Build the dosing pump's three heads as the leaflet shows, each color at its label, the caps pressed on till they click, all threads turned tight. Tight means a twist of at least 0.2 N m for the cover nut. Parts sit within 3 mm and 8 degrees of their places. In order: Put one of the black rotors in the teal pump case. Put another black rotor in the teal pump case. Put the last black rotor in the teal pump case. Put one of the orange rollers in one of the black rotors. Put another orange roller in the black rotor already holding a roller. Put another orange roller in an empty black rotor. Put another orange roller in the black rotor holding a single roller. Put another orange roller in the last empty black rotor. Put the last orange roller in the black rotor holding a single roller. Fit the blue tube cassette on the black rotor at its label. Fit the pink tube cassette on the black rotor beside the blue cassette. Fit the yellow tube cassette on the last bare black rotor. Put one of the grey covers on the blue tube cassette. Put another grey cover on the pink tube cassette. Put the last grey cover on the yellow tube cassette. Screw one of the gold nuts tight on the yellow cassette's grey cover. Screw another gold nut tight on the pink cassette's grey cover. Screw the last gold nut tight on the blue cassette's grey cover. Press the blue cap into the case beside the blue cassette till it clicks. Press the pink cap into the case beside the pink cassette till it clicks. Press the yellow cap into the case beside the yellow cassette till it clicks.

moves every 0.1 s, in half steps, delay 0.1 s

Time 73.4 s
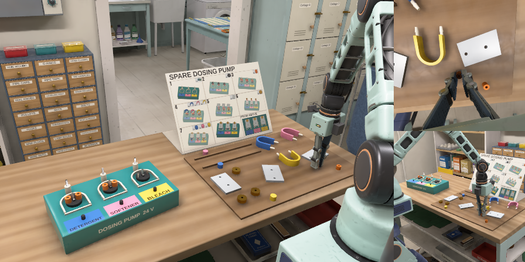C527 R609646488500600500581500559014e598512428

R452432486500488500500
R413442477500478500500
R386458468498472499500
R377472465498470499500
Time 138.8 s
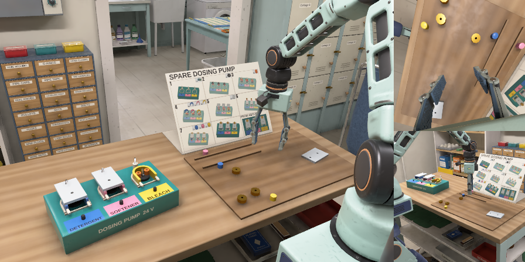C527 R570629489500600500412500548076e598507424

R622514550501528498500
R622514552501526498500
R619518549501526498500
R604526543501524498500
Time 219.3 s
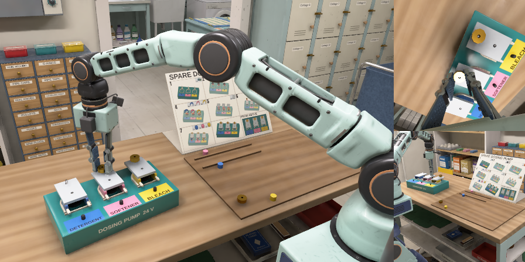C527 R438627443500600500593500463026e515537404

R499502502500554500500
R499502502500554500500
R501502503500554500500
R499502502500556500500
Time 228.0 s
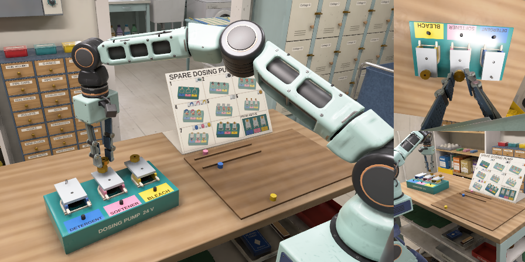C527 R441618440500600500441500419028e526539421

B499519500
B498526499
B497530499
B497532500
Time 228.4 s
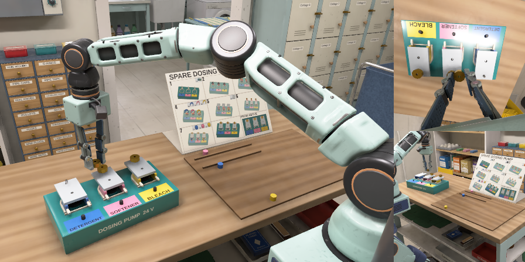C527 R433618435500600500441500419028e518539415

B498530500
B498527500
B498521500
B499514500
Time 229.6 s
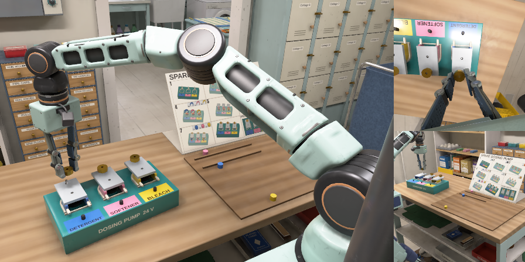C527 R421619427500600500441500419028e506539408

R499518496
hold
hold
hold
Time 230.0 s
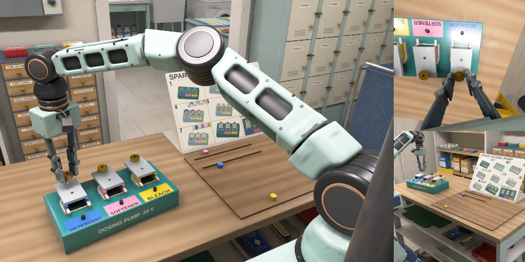C527 R421621426500600500441500419028e506540409

R490504509
R484510516
R487514513
R496512505
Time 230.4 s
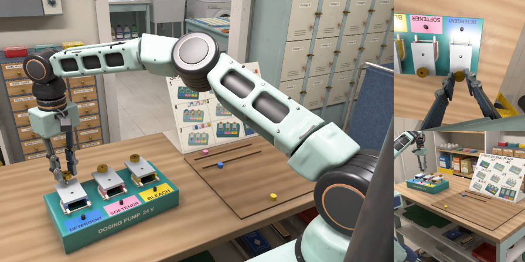C527 R418623429501600500441500419028e503543408

R500510500
R500510500
R500508500
R500506500
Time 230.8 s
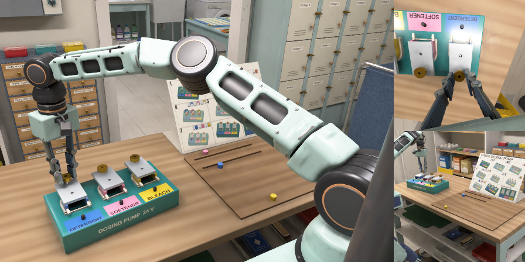C527 R418626429500600500441500419028e503544408

hold
hold
hold
hold
R499500502500546500500
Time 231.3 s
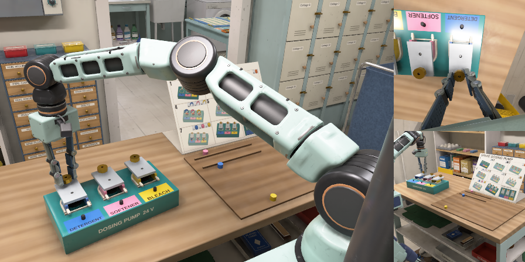C527 R418626429500600500441500419027e503544408

R500500500500592500500
R500500500500610500500
R500500500500610500500
R500500500500612500500
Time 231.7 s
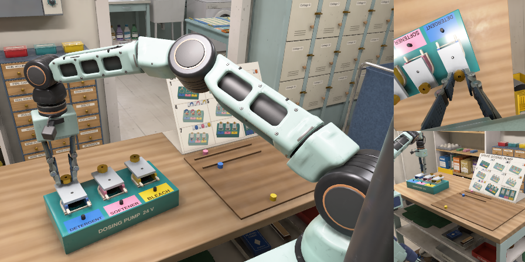C527 R418626429500600500404500472027e502542406

R500500500500610500500
R500500500500610500500e496494492
R500500500500612500500
R500500500500612500500
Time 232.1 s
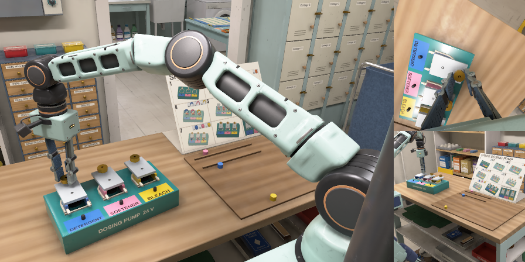C527 R418626429500600500415500552027e501540404

R500500500500610500500
R499500502498610499500
R499500502498612499500
R499500502501610498500
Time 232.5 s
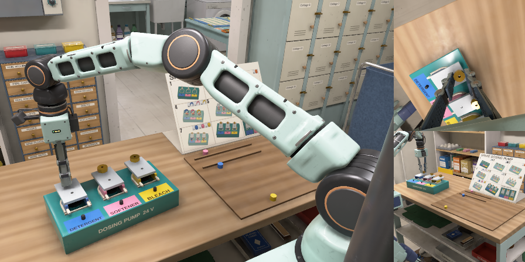C527 R418626429500600500482500598027e500538401

R499500502501610498500
R499500502500612500500
R499500502500612500500e496496492
R499500502500612500500
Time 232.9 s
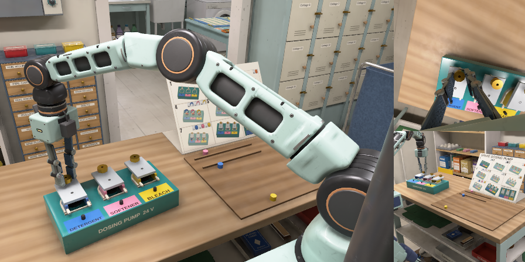C527 R418626429500600500561500579027e498537397

R499500502500610500500
R502500501501610498500
R500500500501612498500
R500500500501612498500
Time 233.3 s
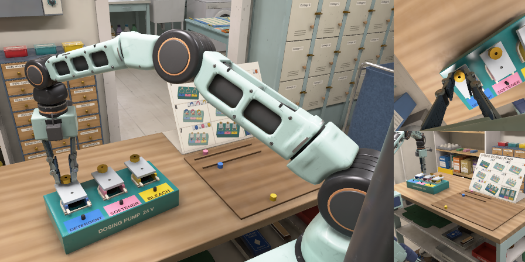C527 R418626429500600500600500508026e497536394

R500500500501612498500
R500500500501612498500
R500500500501610498500
R500500500501612498500
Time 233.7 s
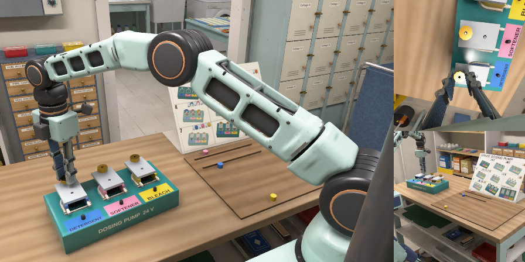C527 R418626429500600500572500431026e495535390

R499500502500612500500
R499500502500610500500
R499500502500604500500
R499500502500566500500
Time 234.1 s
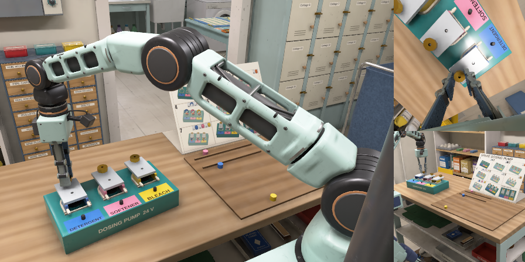C527 R418626428500600500498500400026e493535387

R499500502500522500500
hold
hold
R499500504500496500512
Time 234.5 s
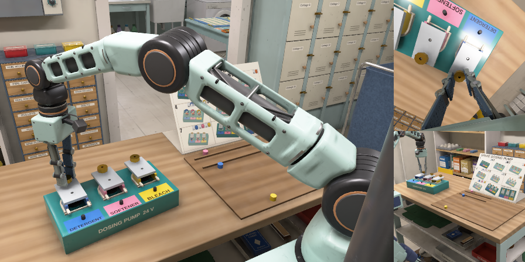C527 R418626428500600501478500402026e493535386

R499500504498484499500
R499502502498446499500
R500502500500408500500e510500520
R500500500502390501500
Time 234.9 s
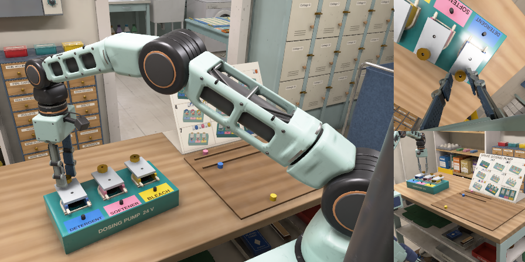C527 R418626429500600500506500400038e494536389

R500500500499388502500
R498500499499388502500
R497500501500390500500
R498498499500388500500
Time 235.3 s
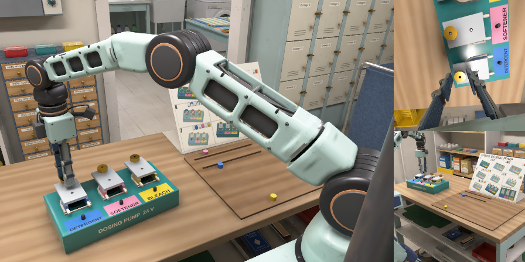C527 R418626429500600500579500438038e496536392

R498500499500390500500
R500500500500390500500
R499502497500390500500
R500502500500388500500
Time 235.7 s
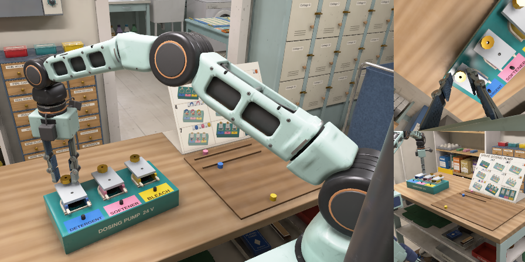C527 R418626429500600500599500517038e497537395

R501500498500390500500
R500500500499388502500
R499500497499388502500
R501500498500388500500
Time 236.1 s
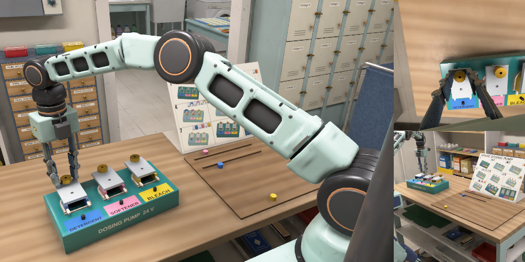C527 R418626429500600500553500585038e499538398

R500498500500390500500
R500500500500388500500
R500500500500388500500e509510518
R501500498500388500500
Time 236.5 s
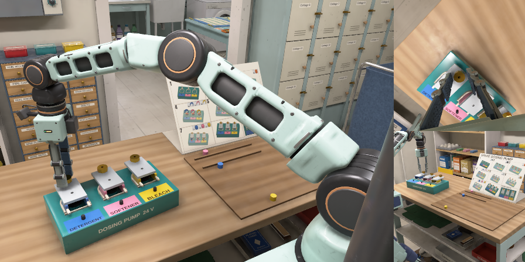C527 R418626429500600500472500596038e500540401

R500500500500390500500
R501500498499390502500
R500500500499388502500
R501500503502388501500
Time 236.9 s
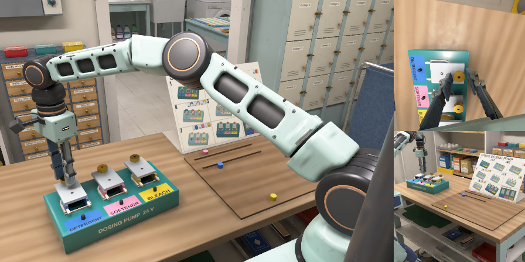C527 R418626428500600500410500544038e501541404

R498502499502388501500
R499500497500390500500
R500498500500398500500
R501500503500434500500
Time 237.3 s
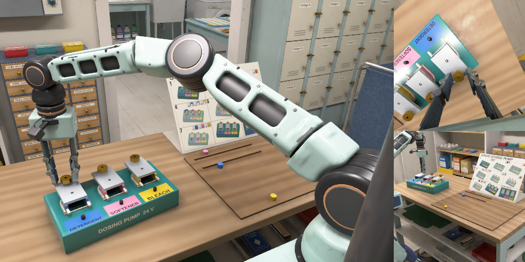C527 R418626429500600500407500463038e502543406

hold
hold
R499500497
hold
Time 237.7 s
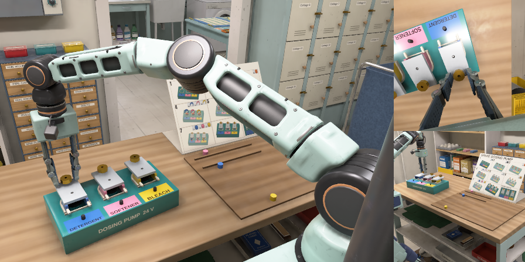C527 R418626429500600500416500446038e502543406

hold
R500500500500504500478
R500500500500516500500
R500500500500554500500e502500501
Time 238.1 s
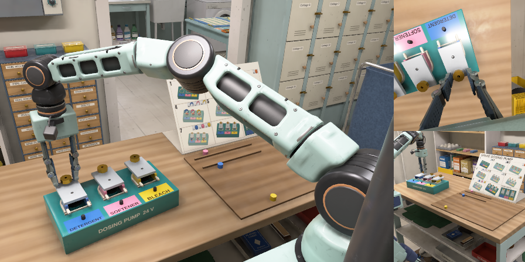C527 R418626429500600500414500449031e502543406

R498500499499590502500
R498500499500608500500
R498500499500612500500
R501500498500612500500
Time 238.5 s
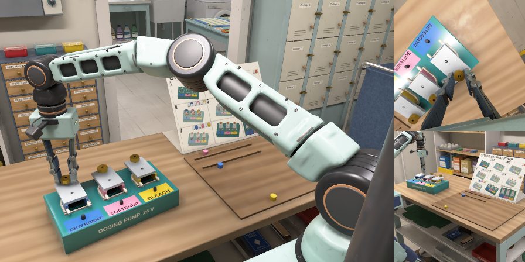C527 R418626429500600500401500513026e502541405

R501500498500612500500
R501500498500610500500
R501500498498612499500
R499500497498612499500
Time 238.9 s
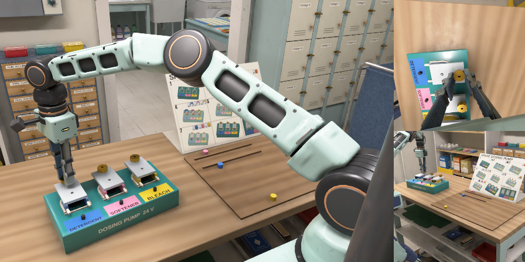C527 R418626429500600500443500582026e501539402

R499500497500612500500
R499500497498612499500e495496490
R499500497498610499500
R499500496498610499500
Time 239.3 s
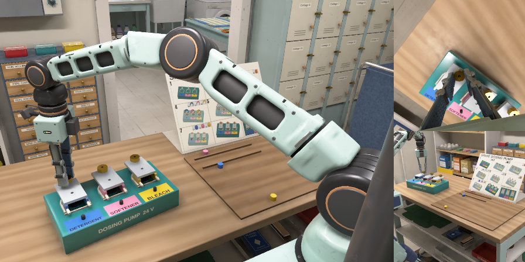C527 R418626428500600500524500597026e499537399

R499502496498612499500
R499502496498610499500
R499502496498612499500
R499502496498612499500
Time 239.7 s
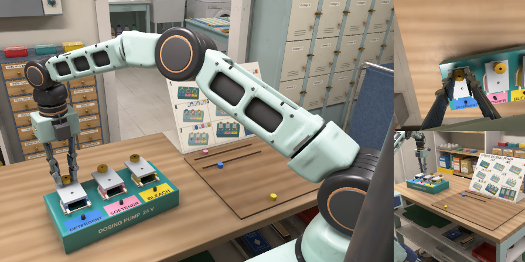C527 R418626428500600500588500548026e498536395

R499502496498612499500
R499502496498610499500
R499502496498610499500e493502489
R499502496498610499500
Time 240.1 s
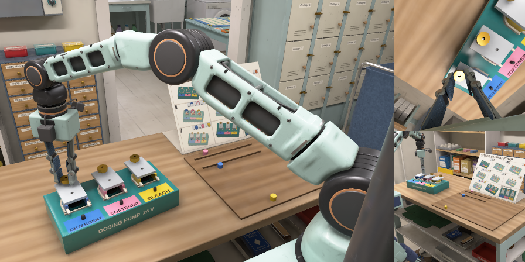C527 R418626428500600500594501466026e496535392

R499502497498612499500
R499502497498612499500
R499502497498612499500
R499502497498612499500
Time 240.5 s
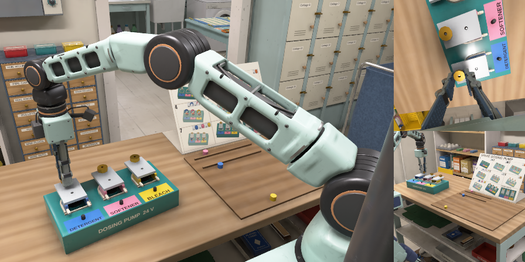C527 R418626428500600501538501408026e494536388

R499502497498604499500
R499502497498566499500
hold
hold
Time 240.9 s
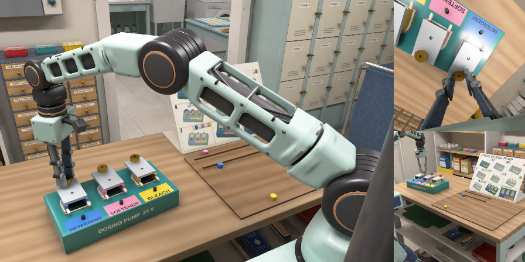C527 R418626428500600501478501402026e493536386

hold
R499502496498494499512
R499502496498482499500
R500502500500446500500
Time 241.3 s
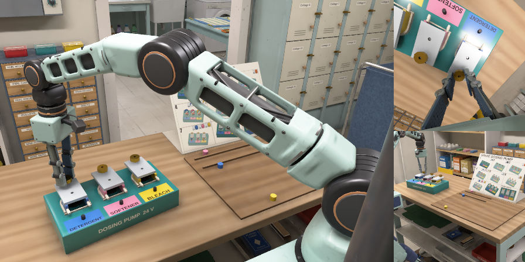C527 R418626428500600500481500402034e493536386

R501500503500410500500
R500500500500392500500
R500500500500388500500
R500500500499388502500
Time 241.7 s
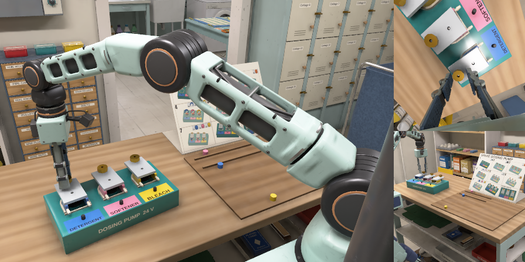C527 R418627428500600500546500411038e494536389

R500498500499390502500e513498525
R500500500500388500500
R502500501500388500500
R500500500500390500500
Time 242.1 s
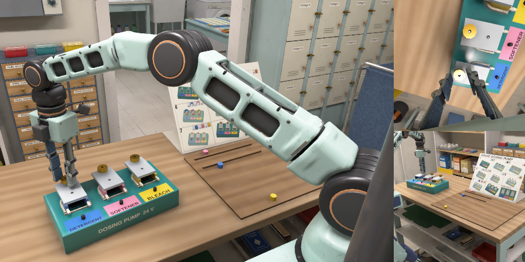C527 R418626428500600500597500475038e496536393

R500500500500390500500
R500502500500388500500
R500500500500390500500
R502500501500390500500
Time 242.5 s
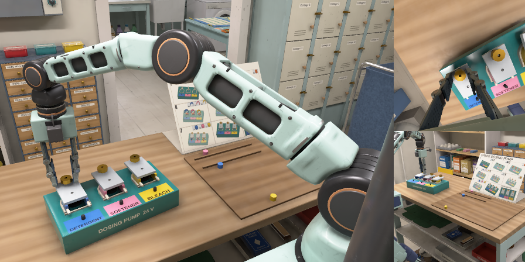C527 R418626428500600500583500556038e498537396

R502500501500388500500
R500500500500388500500
R500500500499388502500
R500500500499390502500
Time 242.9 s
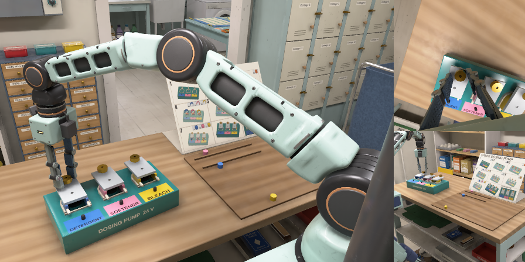C527 R418626428500600500514500599038e499538400

R499500502500390500500
R498500499500388500500
R500500500500388500500
R502500501500388500500e509512518
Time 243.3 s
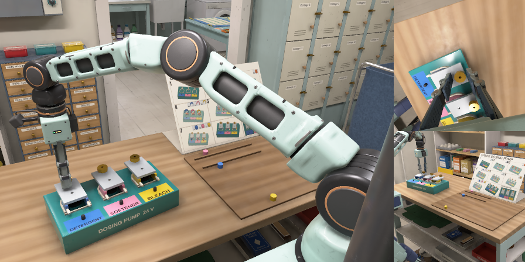C527 R418626428500600500436500577038e500540402

R498500499500388500500
R499500502499390502500
R500500500499390502500
R500500500502388501500
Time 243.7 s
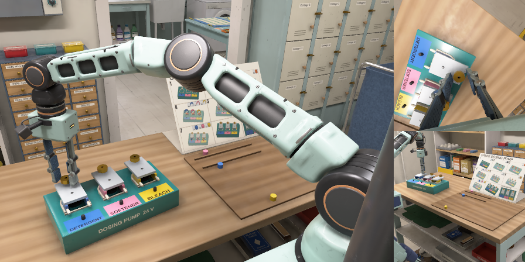C527 R418626428500600499400500504038e502542406

R498500499502396501500
R500500500500436500500
hold
hold
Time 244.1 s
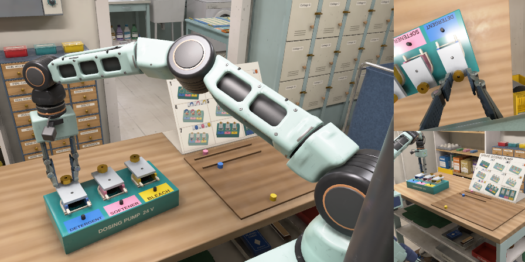C527 R418626428500600500416500446038e502543407

R498500499500500500500
hold
hold
R501500498500506500478
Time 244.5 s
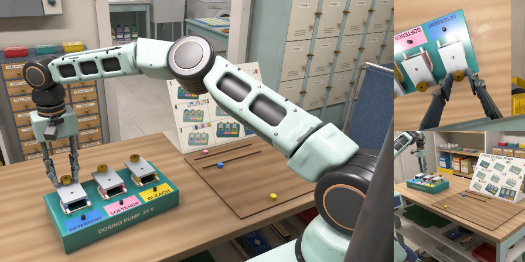C527 R418626428500600500416500446038e502544406

R500500500500516500500
R500500500500552500500
R496500499499590502500
R496500499500610500500
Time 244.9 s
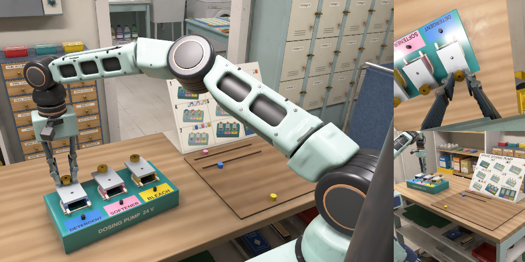C527 R418626429500600500404500471026e502542406

R498500499500612500500e496496492
R498500499500612500500
R497500501500614500500
R497500501500614500500
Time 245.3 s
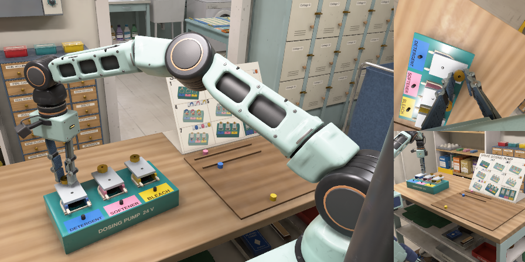C527 R418626429500600500414500552026e501541403

R497500501500612500500
R497500501500610500500
R499500502500612500500
R499500502500614500500
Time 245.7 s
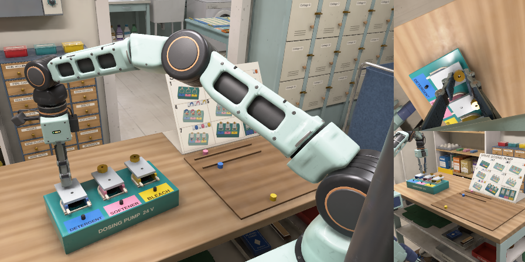C527 R418626429500600500481500598026e500539400

R499500502498614499500
R499502502498610499500
R502502501500612500500
R502502501500612500500e496492492
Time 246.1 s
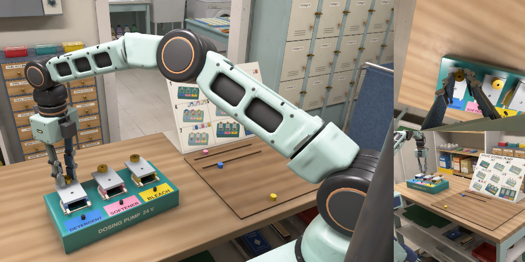C527 R418626428500600500561500580026e498537397

R502502501500612500500
R502502501498612499500
R503502499499612497500
R503502499501612498500
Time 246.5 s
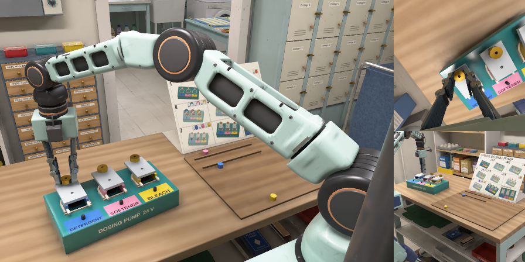C527 R418626428499600500600501508026e497536394

R503502499501612498500
R503502499499610497500
R503502499499612497500
R503502499499610497500
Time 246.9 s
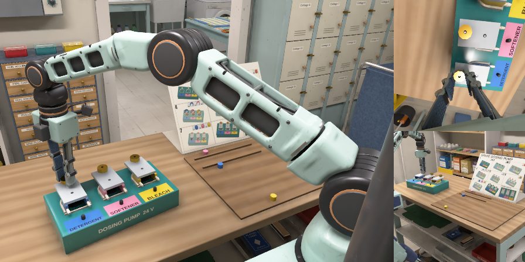C527 R418626428499600500572501431026e495535390

R503502499499612497500
R501502498499612497500
R501502498499604497500
R501502498499564497500
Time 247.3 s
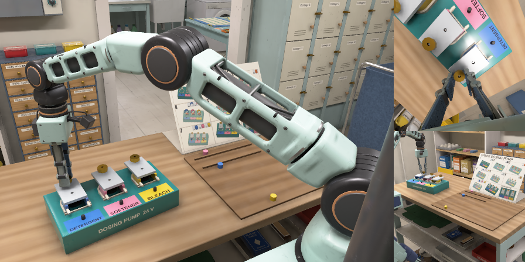C527 R418626428499600501497501400026e493535386

hold
R501502498498504499500
hold
hold
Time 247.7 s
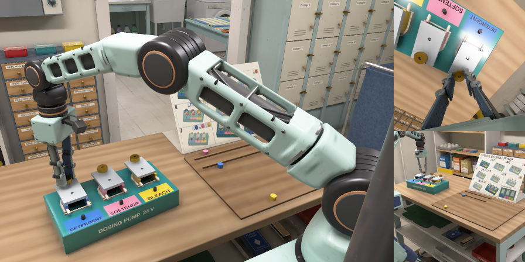C527 R418626428500600500478500402026e493536386

R501502498500494500512
R501502498500482500500
R501502498498446499500
R500500500500410500500
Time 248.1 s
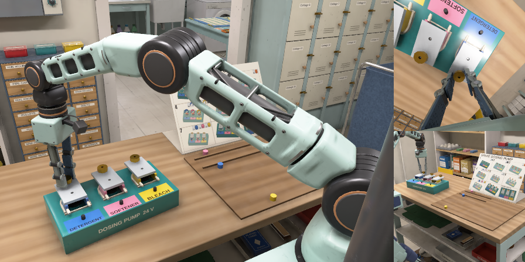C527 R418627428500600500488500401038e493536387

R500500500500390500500e511500523
R500498500500388500500
R499498502499388502500
R498500499499388502500
